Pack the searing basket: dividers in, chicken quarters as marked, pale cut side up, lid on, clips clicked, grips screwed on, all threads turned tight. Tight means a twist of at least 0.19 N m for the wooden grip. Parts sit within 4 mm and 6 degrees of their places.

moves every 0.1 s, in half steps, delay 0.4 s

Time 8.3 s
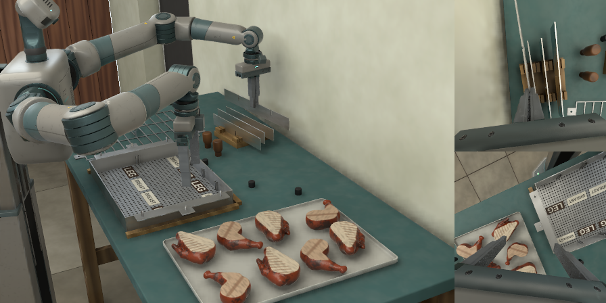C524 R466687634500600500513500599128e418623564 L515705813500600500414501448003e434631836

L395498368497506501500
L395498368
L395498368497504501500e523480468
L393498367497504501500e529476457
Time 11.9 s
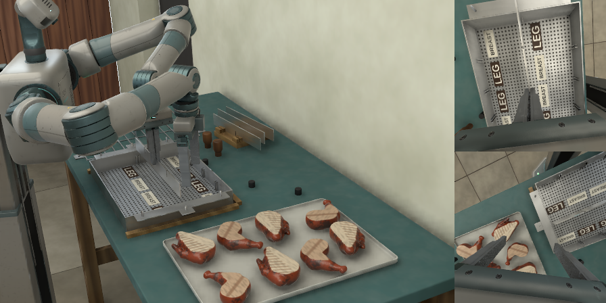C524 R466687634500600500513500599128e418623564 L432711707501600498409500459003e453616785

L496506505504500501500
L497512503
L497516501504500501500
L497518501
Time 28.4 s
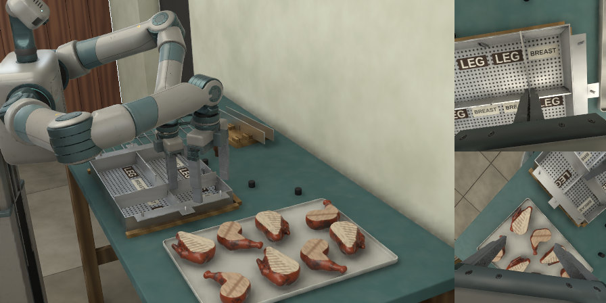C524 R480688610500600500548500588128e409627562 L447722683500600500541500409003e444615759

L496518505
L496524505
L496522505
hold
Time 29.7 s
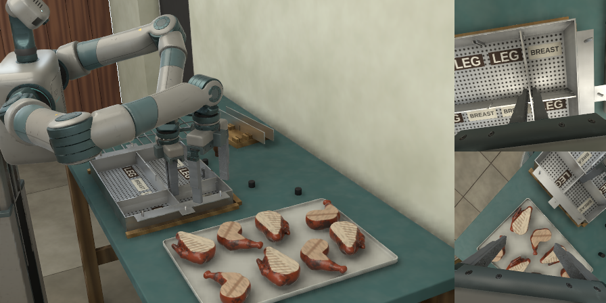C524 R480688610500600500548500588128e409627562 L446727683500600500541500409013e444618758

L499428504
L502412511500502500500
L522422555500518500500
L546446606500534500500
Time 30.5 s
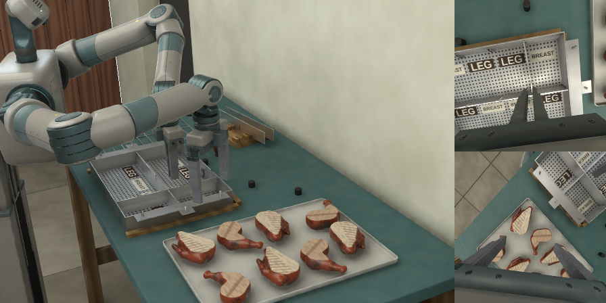C524 R480688610500600500548500588128e409627562 L449712687500600500536500407013e443610763

L567498655503552499500e474524623
L566500650500552500500e470528615
L567500653500550500500
L568500655500550500500
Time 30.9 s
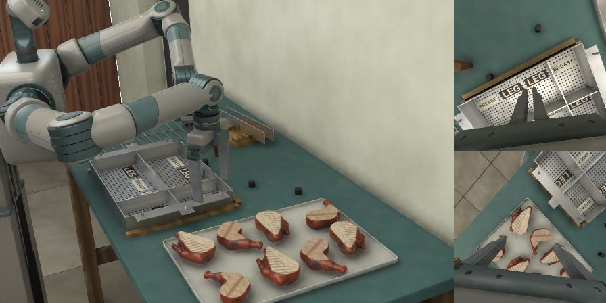C524 R480688610500600500548500588128e410627562 L462710716500600499505499400013e441612790

L567498655501550498500
L565498652501552498500
L565498652501552498500
L567498653503550499500
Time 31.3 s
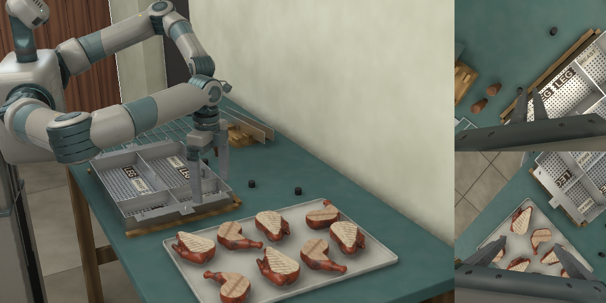C524 R480688610500600500548500588128e409627562 L474710741500600499475499403013e436616811

L567500653503550499500e474526546
L568498651501550498500
L564500645500548500500
L557502634500544500500
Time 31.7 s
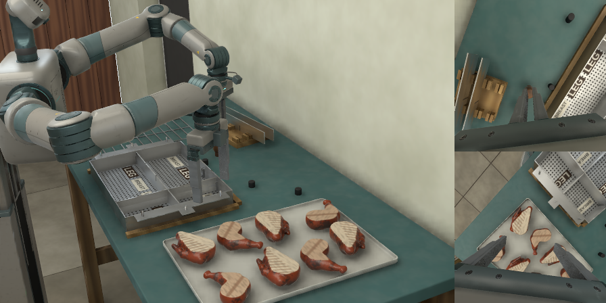C524 R480688610500600500548500588128e409627562 L487710771500600499445499417013e428623830

L546506613501538498500
L538508589501530498500
L525512560503520499500
L515514535503512499500
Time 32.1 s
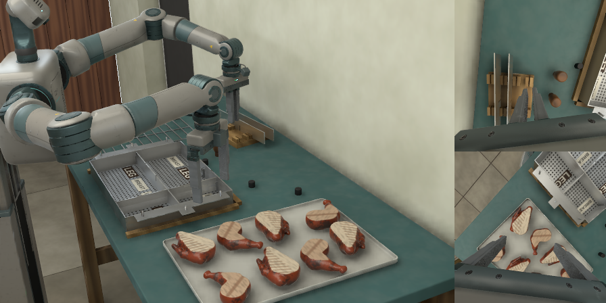C524 R480688610500600500548500588128e409627562 L497710793499600499426499433013e425626835

L507510515
hold
hold
hold
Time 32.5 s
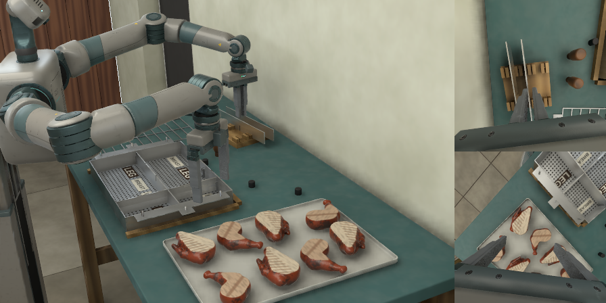C524 R480688610500600500548500588128e409627562 L504712807499600500416499446013e425630837

hold
hold
hold
L496498499
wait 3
L497514501
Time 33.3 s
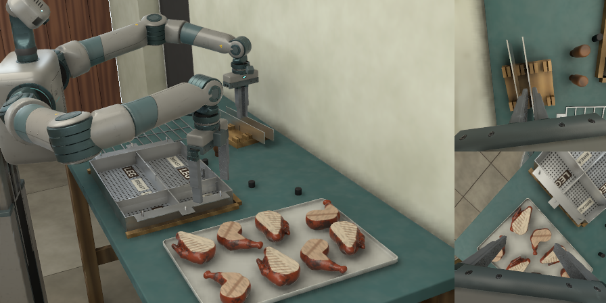C524 R480688610500600500548500588128e409627562 L505713808500600500415500448013e425631837

L497528503
L497540503500502500500
L497540501
L497536501
L497530501
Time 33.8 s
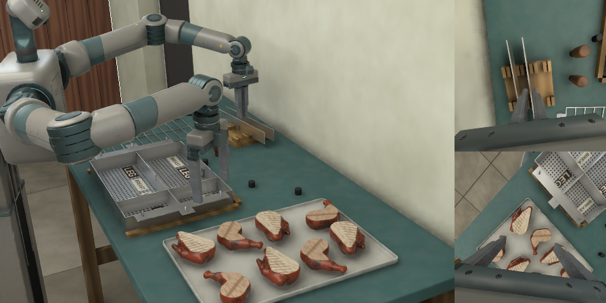C524 R480688610500600500548500588128e409627562 L505714808500600500415500448013e425631837

L497516501
hold
hold
hold
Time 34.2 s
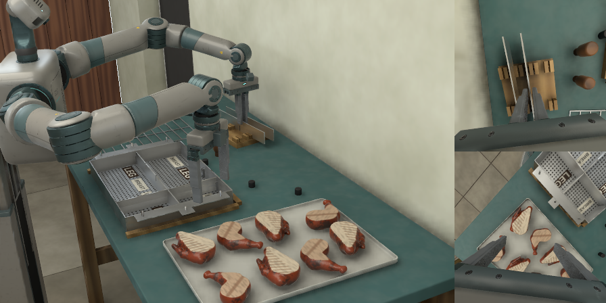C524 R480688610500600500548500588128e409627562 L504721808500600500414500448013e426636836

L497498501498500499488
hold
hold
hold
L497490501
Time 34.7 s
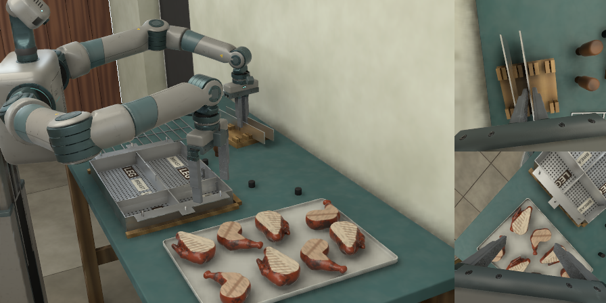C524 R480688610500600500548500588128e409627562 L505723808500600500414500449013e426636836

L497472501e505486493
L497444501e500466494
L497412501e498454493
L485400482500492500500
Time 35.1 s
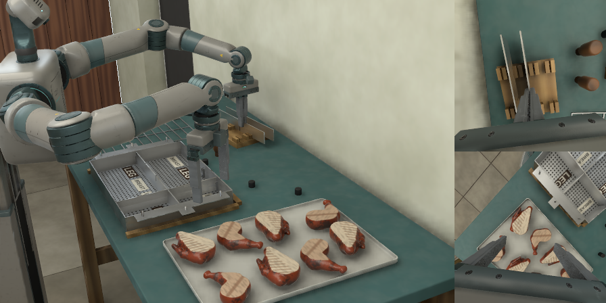C524 R480688610500600500548500588128e409627562 L505723808500600500414500448003e426637837

L463408450500478500500
L438434413500464500500
L420462387500454500500
L412482376499450502500
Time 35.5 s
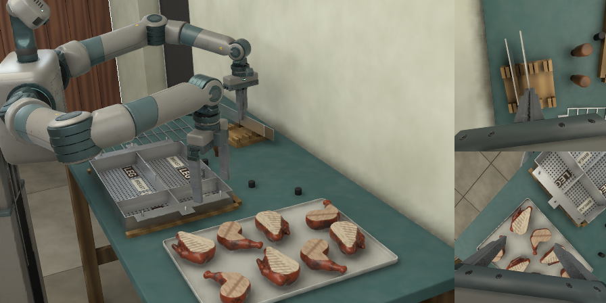C524 R480688610500600500548500588128e409627562 L504711808500600500415500448003e424629837

L407492370497446501500
L408496368497446501500e512468474
L406498367498444499500e518466464
L406498367498444499500e524464453
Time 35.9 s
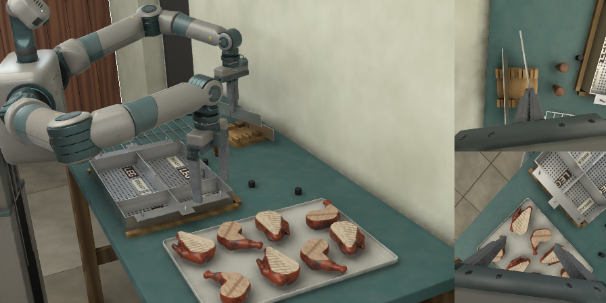C524 R480688610500600500548500588128e409627562 L495703794501600500427501432003e422623838

L404500367498444499500e530466443
L406500367498446499500e533466433
L406500367497446501500e537466422
L408500368497446501500
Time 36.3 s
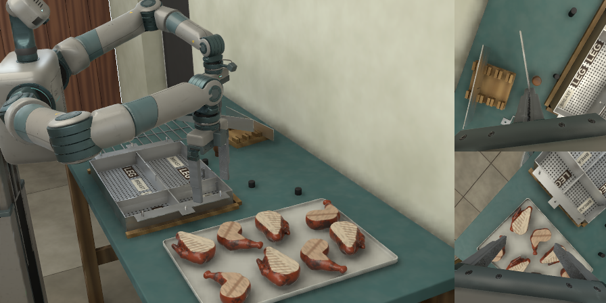C524 R480688610500600500548500588128e409627562 L478702769502600500456501410003e423615833

L408498368498446499500
L405498369500446500500
L405498369500446500500
L410502375500448500500e530466372
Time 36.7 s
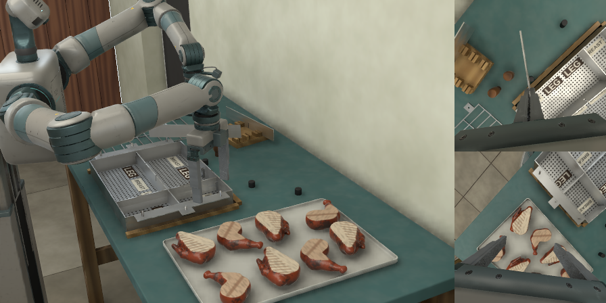C524 R480688610500600500548500588128e409627562 L464702749502600500483501401003e427610825

L416510386498450499500e525472375
L430520406498458499500e520484388
L445532429498468499500
L463538455497480501500
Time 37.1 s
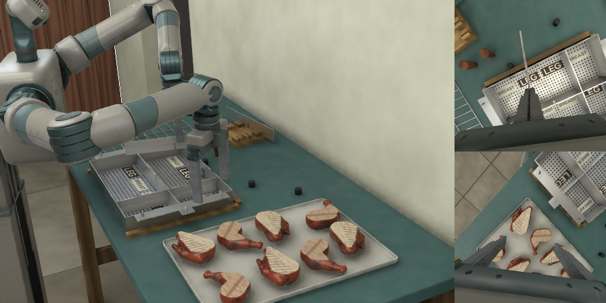C524 R480688610500600500548500588128e409627562 L449702727503600501515501401003e433604807

L479534477
L490524492500496500500
L496512500500498500500
hold
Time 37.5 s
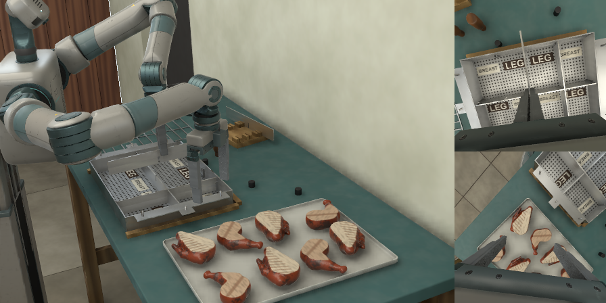C524 R480688610500600500548500588128e409627562 L437707711503600502538500407003e437599787

hold
hold
hold
hold
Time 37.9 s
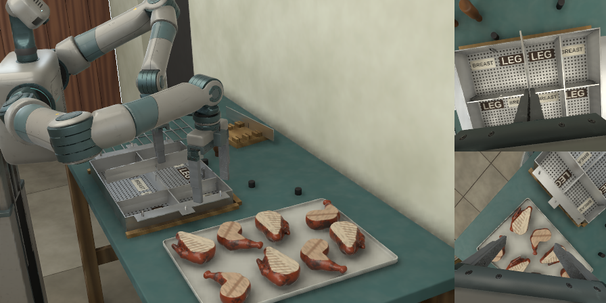C524 R480688610500600500548500588128e409627562 L436711709503600502541500409003e439602782

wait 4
L497506503
L497514503
L497518503
L496514500
L494508500
L490502498
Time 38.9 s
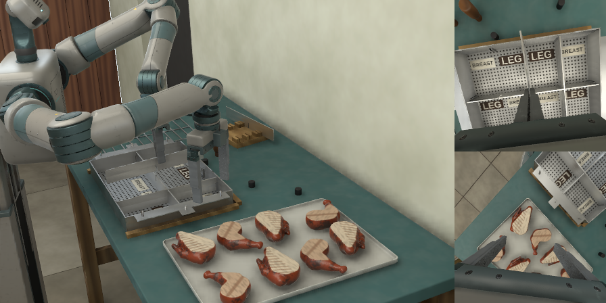C524 R480688610500600500548500588128e409627562 L436711709503600501541500409003e439602782

L492502499499500502500
L494506500499500504500
L497512501496500505500
L500516500
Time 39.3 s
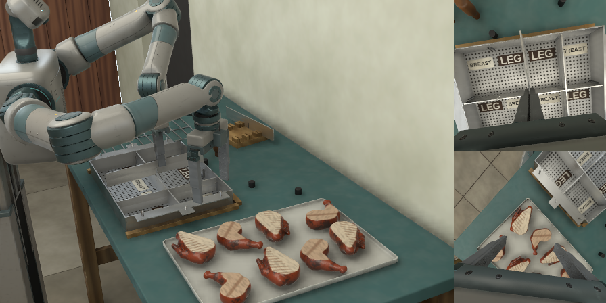C524 R480688610500600500548500588128e409627562 L436714709503600501541500409003e440604781

L498520499
L497520501
L497514503
L496508505
